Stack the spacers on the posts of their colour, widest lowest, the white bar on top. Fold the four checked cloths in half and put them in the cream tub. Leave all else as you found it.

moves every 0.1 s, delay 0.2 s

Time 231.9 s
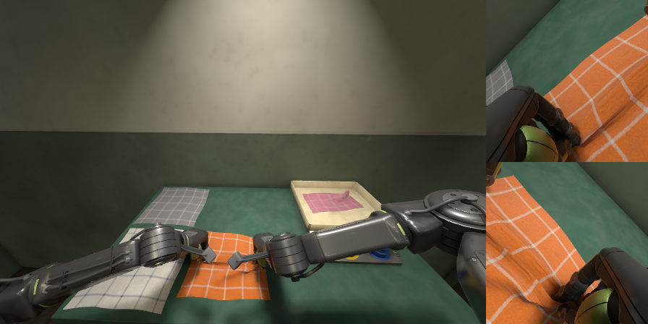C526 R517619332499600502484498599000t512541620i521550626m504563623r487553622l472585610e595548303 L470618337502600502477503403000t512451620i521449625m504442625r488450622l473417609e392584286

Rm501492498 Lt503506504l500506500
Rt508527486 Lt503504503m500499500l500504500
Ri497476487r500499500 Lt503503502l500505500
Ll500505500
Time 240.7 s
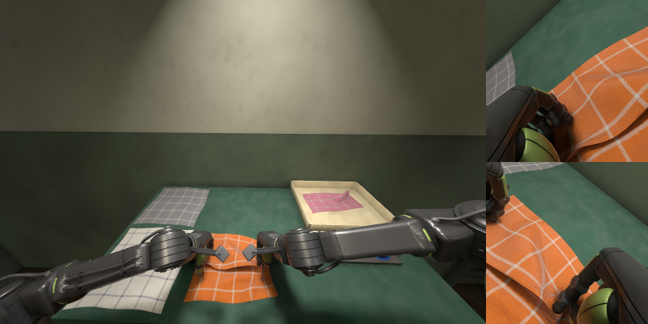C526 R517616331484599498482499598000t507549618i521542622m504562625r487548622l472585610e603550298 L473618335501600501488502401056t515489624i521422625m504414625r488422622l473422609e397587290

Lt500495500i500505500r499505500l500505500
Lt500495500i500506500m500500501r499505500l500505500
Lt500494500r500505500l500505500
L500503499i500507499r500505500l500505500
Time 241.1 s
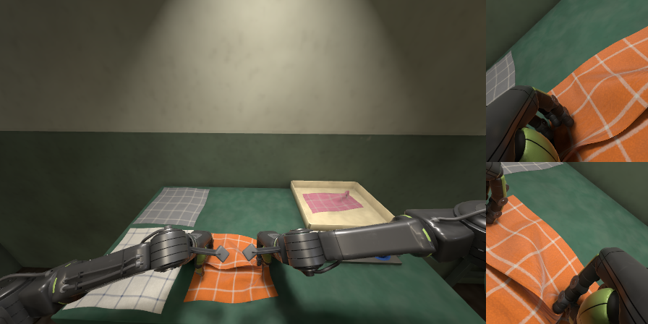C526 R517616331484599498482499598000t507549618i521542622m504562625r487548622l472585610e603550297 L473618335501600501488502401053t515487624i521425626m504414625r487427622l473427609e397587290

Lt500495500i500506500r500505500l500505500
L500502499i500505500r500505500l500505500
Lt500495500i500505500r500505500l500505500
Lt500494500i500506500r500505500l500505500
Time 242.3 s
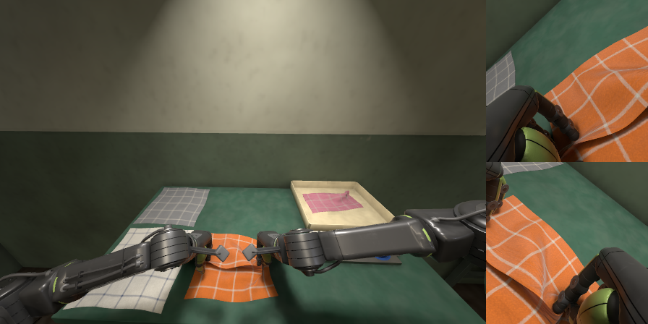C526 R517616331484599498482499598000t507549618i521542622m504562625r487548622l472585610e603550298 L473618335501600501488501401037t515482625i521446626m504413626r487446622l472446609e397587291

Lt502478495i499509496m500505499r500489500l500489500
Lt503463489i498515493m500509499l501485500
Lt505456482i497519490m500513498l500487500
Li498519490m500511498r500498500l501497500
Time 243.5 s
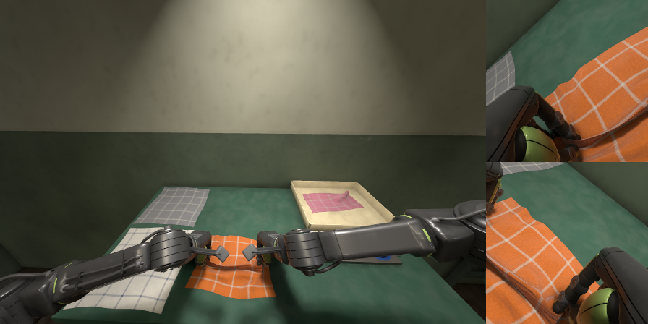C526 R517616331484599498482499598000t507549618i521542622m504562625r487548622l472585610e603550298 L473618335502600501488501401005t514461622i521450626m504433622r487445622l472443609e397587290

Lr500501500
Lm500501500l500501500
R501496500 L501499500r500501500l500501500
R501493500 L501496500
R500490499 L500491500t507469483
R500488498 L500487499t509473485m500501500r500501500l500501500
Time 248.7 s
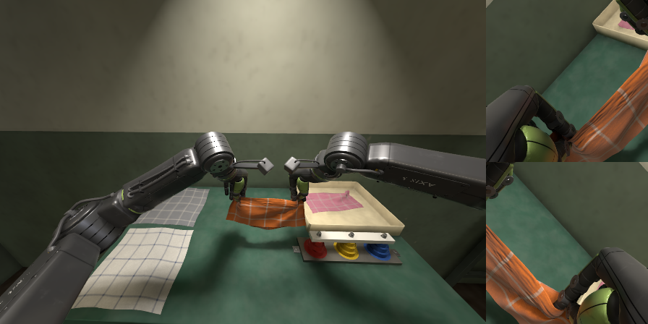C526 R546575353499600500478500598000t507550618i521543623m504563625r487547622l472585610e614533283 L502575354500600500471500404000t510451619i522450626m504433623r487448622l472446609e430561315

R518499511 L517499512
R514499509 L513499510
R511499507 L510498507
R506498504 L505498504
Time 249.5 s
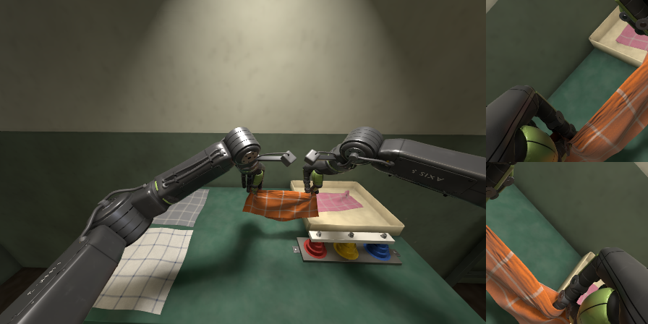C526 R557574360499600500479500598000t507550618i521543623m504563625r487547622l472585610e616535281 L513574362500600500471500404000t510451619i522450626m504433623r487448622l472446609e440559316

hold
B501495500
B504486501
B508476501
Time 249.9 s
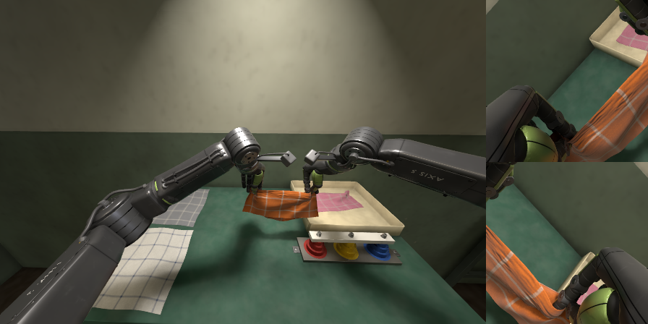C526 R558574360499600500479500598000t507550618i521543623m504563625r487547622l472585610e616535282 L514574362501600501471501404000t510451619i522450626m504433623r487448622l472446609e440559316

B511466501
B513457501
B515449502
R502499498 B517445502
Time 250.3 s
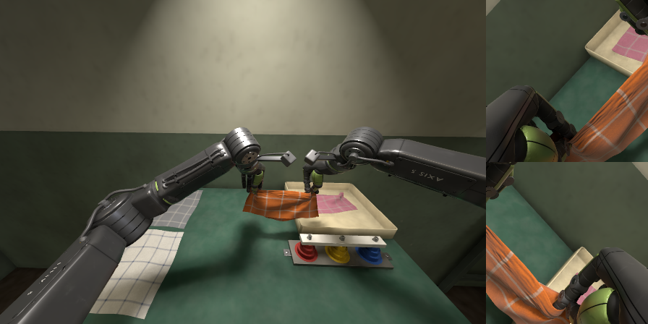C526 R558574360499600500479500598000t507550618i521543623m504563625r487547622l472585610e617535282 L514575362501600500471501404000t510451619i522450626m504433623r487448622l472446609e441559316

B518442502
B518441502
B518441503
B517444502
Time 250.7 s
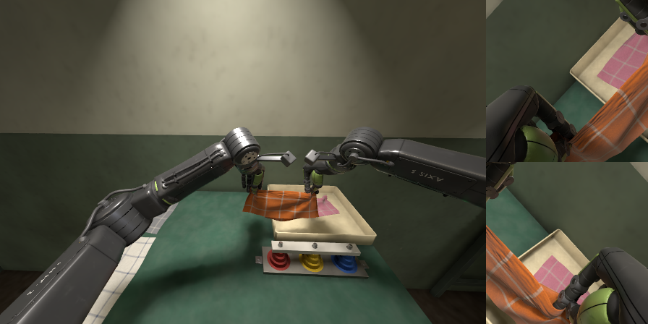C526 R557574360499600500479500598000t507550618i521543623m504563625r487547622l472585610e616535281 L513574362500600501471501404000t510451619i522450626m504433623r487448622l472446609e440559316

B516448502
B514455502
B511463502
B508473501
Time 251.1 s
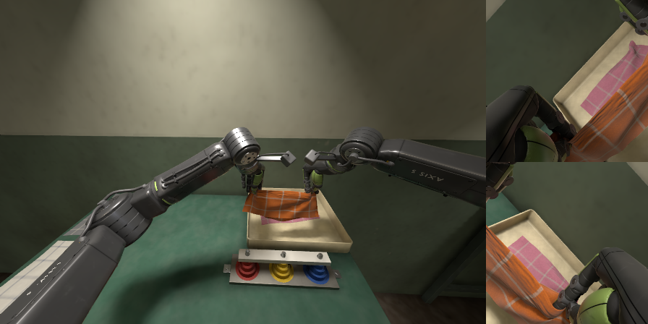C526 R557574360499600500479500598000t507550618i521543623m504563625r487547622l472585610e614535281 L513574362500600501471501404000t510451619i522450626m504433623r487448622l472446609e438559316

B505483500
B502493500
hold
hold
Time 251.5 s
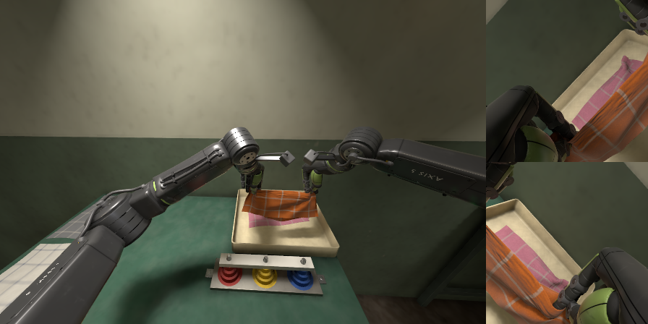C526 R556574360499600500479500598000t507550618i521543623m504563625r487547622l472585610e614535281 L512574361500600501471501404000t510451619i522450626m504433623r487448622l472446609e438559316

hold
hold
hold
hold
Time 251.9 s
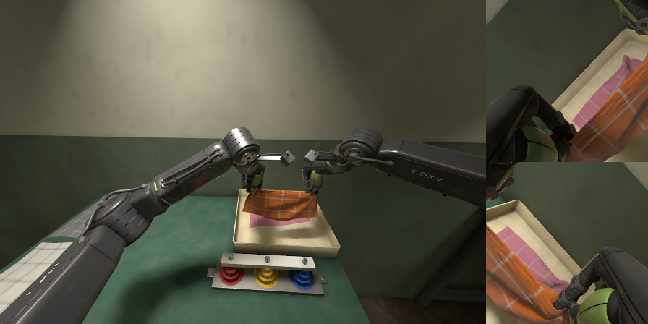C526 R557574360499600500478500598000t507550618i521543623m504563625r487547622l472585610e616535282 L513574362500600501471501404000t510451619i522450626m504433623r487448622l472446609e440559316

hold
hold
L499499499
hold
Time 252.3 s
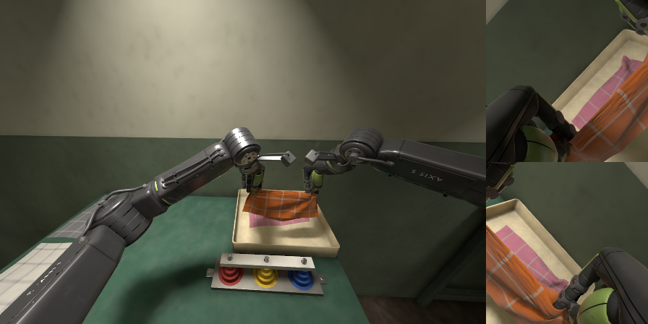C526 R557574360499600500479500598000t507550618i521543623m504563625r487547622l472585610e616535281 L513574362500600501471501404000t510451619i522450626m504433623r487448622l472446609e440559316

hold
hold
R499501499 L499501499
R499504498 L499504498
R500507498 L499507498
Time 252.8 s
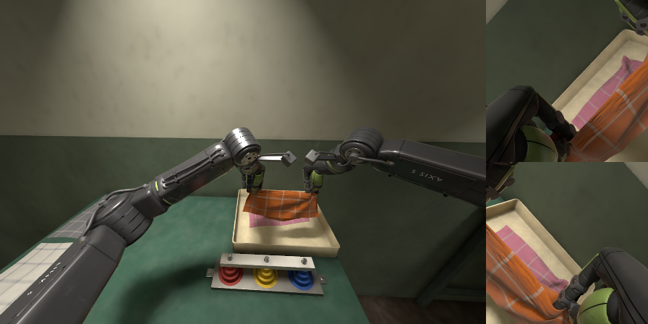C526 R557574360499600500479500598000t507550618i521543623m504563625r487547622l472585610e616535281 L514575362500600501471501404000t509451619i522450626m504433623r487448622l472446609e440559316

R500508498 L500508498
R501509497 L500509498
R501510497 L500510498
R500511497 L500511498
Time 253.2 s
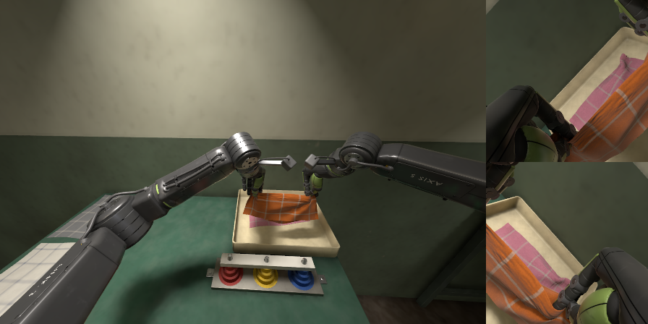C526 R558578360499600500478499598000t507550618i521543623m504563625r487547622l472585610e617537281 L514578361500600500471501404000t509451619i522450626m504433623r487448622l472446609e440562316

R500511497 L501512498
R501512497 L501513498
R501514498 L501513498
R501515499500501500500 L501514500
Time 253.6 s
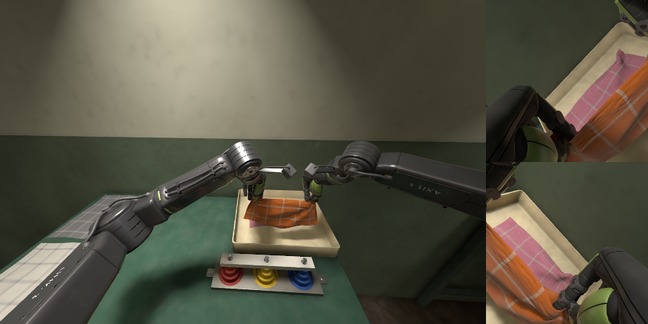C526 R558583359499600500479500598000t507550618i521543623m504563625r487547622l472585610e618539281 L515584361500600501471501404000t509451619i522450625m504433623r487448622l472446609e439565316

R501515500 L501515501
R501515502 L500515503t510477487
R500515504 L500515505
R500514507 L500514508500501499500
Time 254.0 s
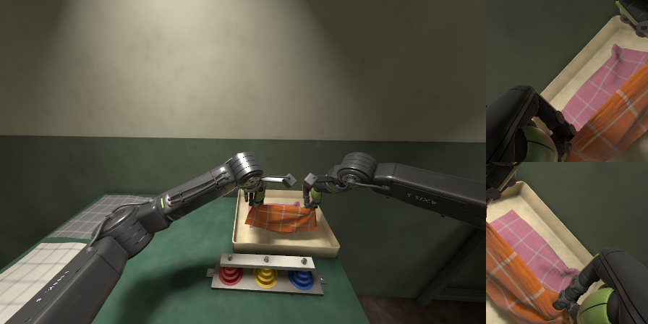C526 R559590359499600500479500598000t507550618i521542623m504563625r487547622l472585610e618542281 L516590361500600501471501404000t509451619i522450625m504433623r487448622l472446609e439569315

R500513510 L500513510
R500512512501500500500 L500512512
R500511512 L500511513
R500510513 L500510513
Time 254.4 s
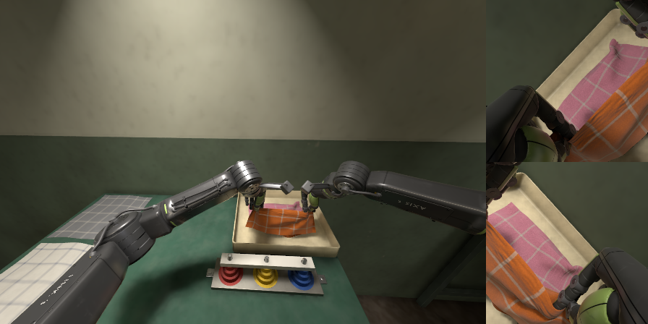C526 R559597363499600500479500598000t507550618i521542623m504563625r487547622l472585610e617545284 L516597366501600500470500404000t509450619i522450625m504433623r487448622l472446609e440572315

R500510514 L500510513
R499509514 L500510514
R500509514e491501509 L499510514
R500508514e491501509 L500509514e505499500
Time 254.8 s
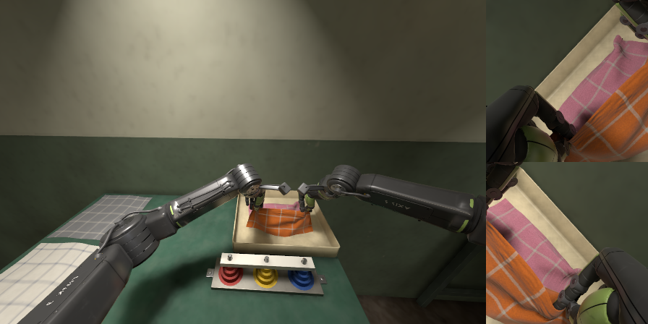C526 R560602369499600500479499598000t507550618i521542623m504563625r487547622l472585610e614547287 L517602372501600500470500405000t509450619i522451625m504433623r487448622l472446609e443574315

R500507514501501500500 L500508514
R500507513 L500506514
R500507513 L499508513
R499506513 L500506512
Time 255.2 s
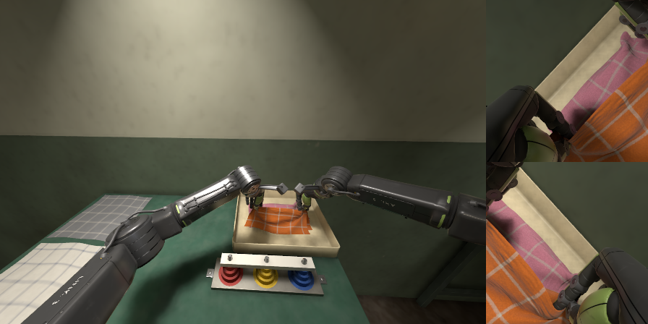C526 R560607376499600501480499598000t507550618i521542623m504563625r487547622l472585610e610548291 L517607379501600500470500405000t509450619i522451625m504433623r487448622l472446609e446573315

R500506513 L499506512
R500505512 L499505512
R500504511 L500505511
R499504510 L500505510
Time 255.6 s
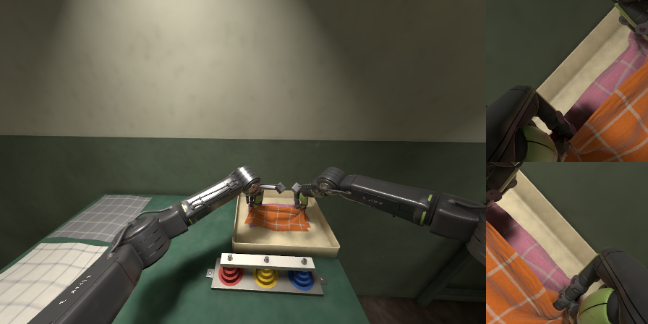C526 R561610382499600501480499598000t507550618i521542623m504563625r487547622l472585610e606551294 L517610384501600500470500405000t509450619i522451625m504433623r487448622l472446609e449574315

R500504509 L499504509
R500504508 L499503508
R499503507 L499503507
R499502506 L500503506
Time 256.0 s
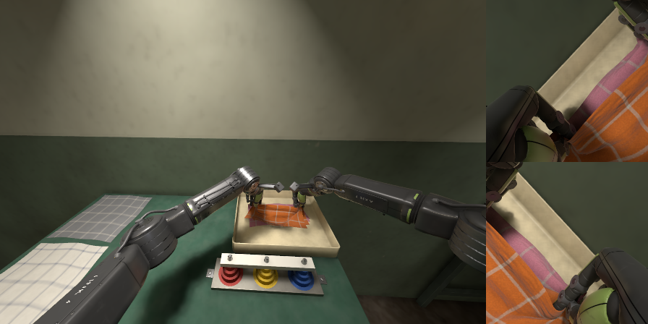C526 R561612386499600501480499598000t507550618i521542623m504563625r487547622l472585610e603553297 L518612389501600500470500405000t509450619i522451625m504433623r487448622l472446609e453573314

R500502504 L499502505
R500501502500501500500 L499500502
hold
R499498499
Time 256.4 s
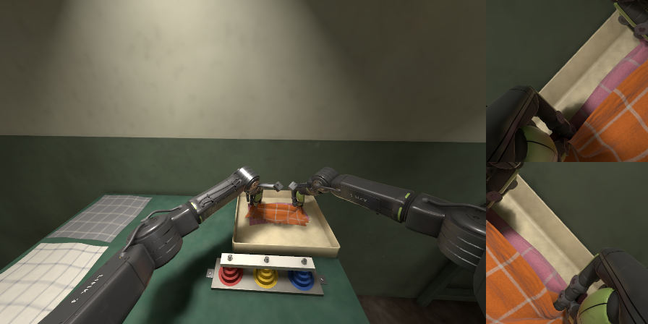C526 R561614389499600501480499598000t507550618i521542623m504563625r487547622l472585610e601554298 L518614392501600500470500405000t509450619i522451625m504433623r487448622l472446609e455573314

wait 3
R499498499 L498499499
hold
L498499499
hold
hold
R499498500t511521489i498485491 L499499500t510478487i496523488m501503499
Rt510510496i499496497m500494497r500507501l500498500 L499498501t509489494i498512494m501501500r500495500l500495501
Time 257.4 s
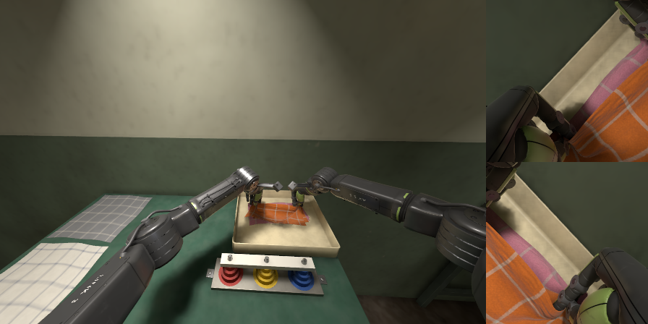C526 R561613389499600501481499598000t507550618i521542623m504563625r487547622l472585610e601554298 L518614392501600500470501405000t509450619i522451625m504433623r487448622l472446609e455573314

R499498501t508488504i501516503m500504499r499516501l500495500 L499497501t507512503i499492500m500496501r500489500l499488501
R499498501t508471506i501529503m500511500r500524500l500496500 L499497501t506529506i501476501m500493502r500478500l500480500
R499497501t509467506m500511500r500517500l500495499 L499498501t506533506i499476501m500493502r501483499l501486499
R498497501t508470504i500524500r501512499 L500498501t504526503i498479499r501489499l501492499
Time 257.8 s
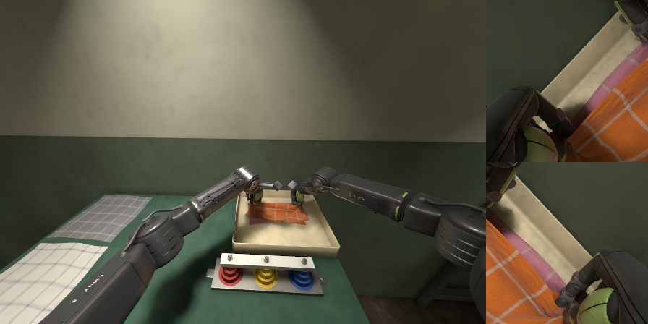C526 R561613390499600501481499598003t509542620i521554624m504567625r487561622l472580610e600554299 L517614393501600500470500404007t512459621i522444625m504430624r487436622l471435610e456572314

R499498502t502490501i500509500r501507499 L499498501t501509500i498492499l501494499
R499498501t499499500i500503500 L499497501t500501500i499497500l500496500
R499498501r500502500 L499498501
R499497501t499502500 L499498501l500499500
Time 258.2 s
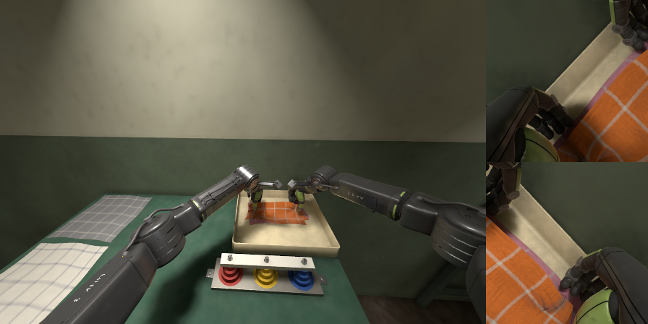C526 R561613391499600501481499598043t516517624i521576625m504575625r488574621l472577609e600554299 L518613394501600500470501405042t516482624i521425625m504426625r488426621l472424609e457572314

R499498501 L499498501
R499497501 L499497501e501493500
R499495500 L499495500e500491501
R499492499 L498492499e500493501
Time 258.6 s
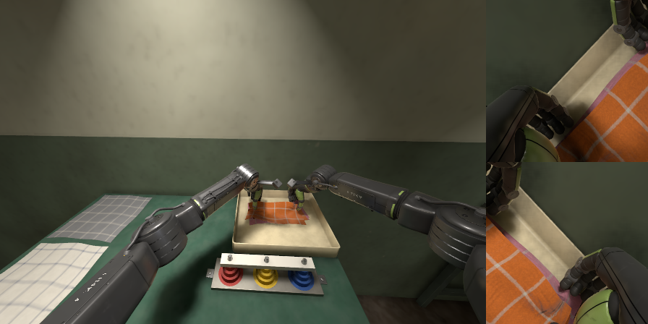C526 R561612392499600501481499598041t515519624i521575625m504575625r488575622l472577609e599554300 L518613394501600500470501405041t515481624i521425625m504426625r488425621l472423609e458570315

R499489499 L499489498e500494500
R500486499 L499487498
R500485499 L499484499
R499484499 L499483499
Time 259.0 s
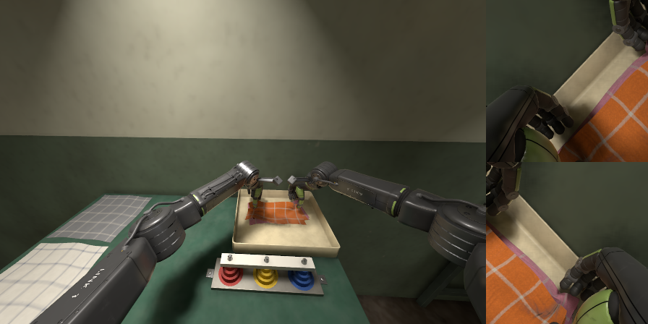C526 R561608392499600501481499598041t515519624i521575625m504575625r488575622l472577609e599552299 L518609395501600500470501405041t515481624i521425625m504426625r488425621l472423609e457567315

R499483499 L499483499
R499483499 L499483499
R499484498 L499484498
R499485499 L499486498
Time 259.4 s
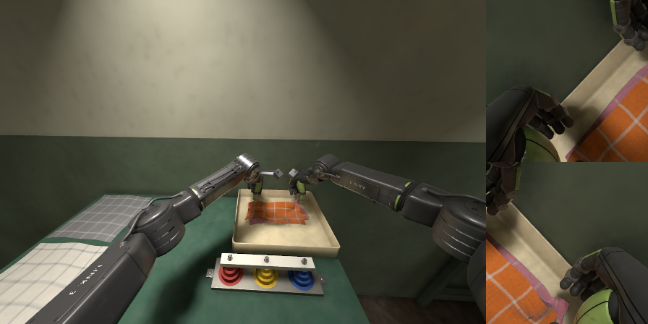C526 R561601392499600501481499598041t515519624i521575625m504575625r488575622l472577609e599549299 L518601395501600500470501405041t515481624i521425625m504426625r488425621l472423609e457564315

R499488499 L499488499
R499491499 L499490499
hold
hold
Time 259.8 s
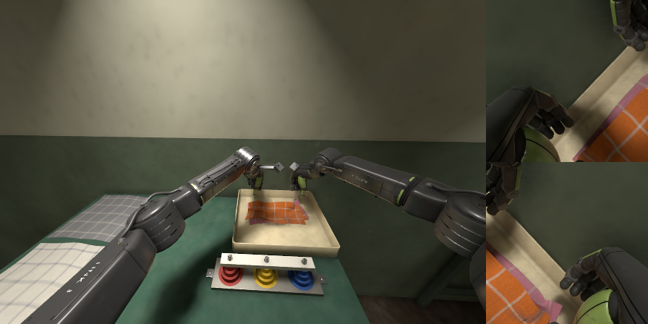C526 R561597392499600501481499598041t515519624i521575625m504575625r488575622l472577609e599547299 L518597395501600500470501405041t515481624i521425625m504426625r488425621l472423609e458561316

hold
B500502500
B498508500
B496516500
R496497498 B495525499
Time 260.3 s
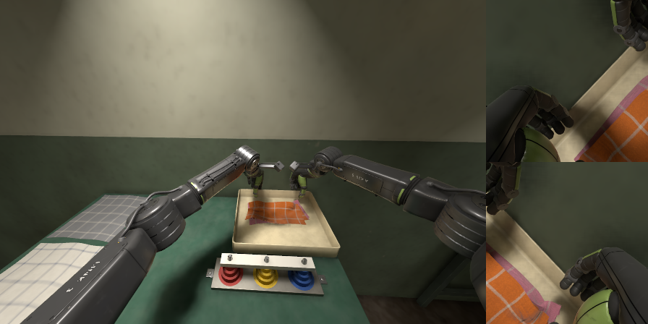C526 R561597392499600501481499598041t515519624i521575625m504575625r488575622l472577609e597547299 L518597395501600500470501405041t515481624i521425625m504426625r488425621l472423609e456561315

L495497498 B493534499
B491541499
B490548500
B489554499
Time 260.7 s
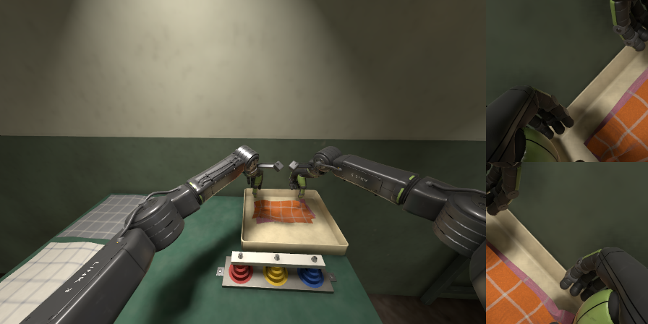C526 R560597392499600501481499598041t515519624i521575625m504575625r488575622l472577609e595547298 L517597395501600500470500405041t515481624i521425625m504426625r488425621l472423609e454561315

B488559499
B487562499
B486565499
B485568499
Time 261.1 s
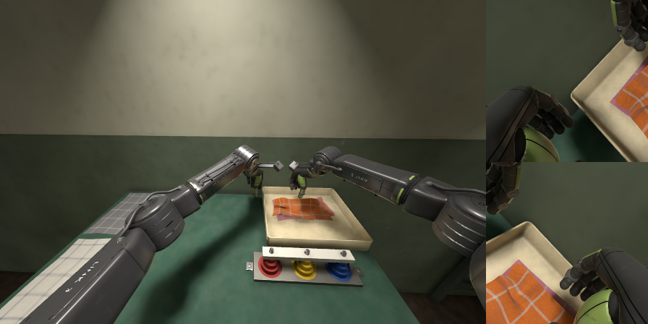C526 R560597392499600501481499598041t515519624i521575625m504575625r488575622l472577609e595547298 L517597395501600500470501405041t515481624i521425625m504426625r488425621l472423609e453561315

B485569499
B486568499
B486567499
B487564499
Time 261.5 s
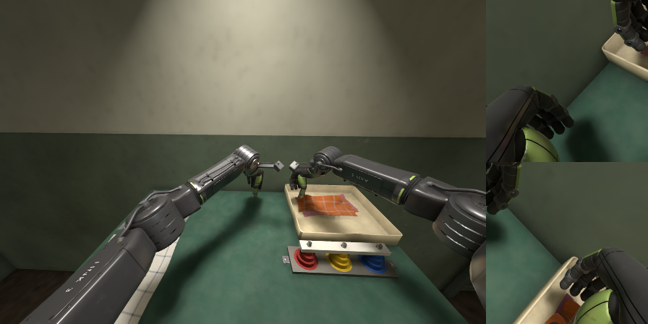C526 R561596392499600501481499598041t515519624i521575625m504575625r488575622l472577609e595547299 L518596395501600500470501405041t515481624i521425625m504426625r488425621l472423609e454561315

B488560499
B488556499
B489550499
L500499498 B491543499
